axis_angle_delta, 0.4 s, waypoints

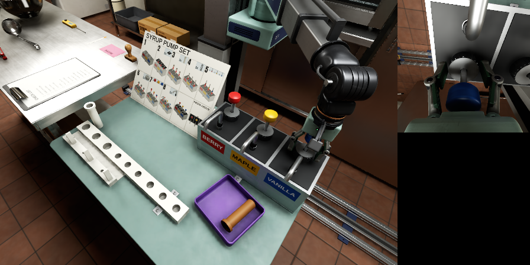R 501 -563 155, 0 0 -100, -99 -15 0, 61. Base. Camera 497 -1040 634, -42 52 -75, 76 65 2

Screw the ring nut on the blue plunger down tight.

position: 0.0 0.0 0.0; rotation: -0.02 0.02 1.00 10.0; gripper: 4.0
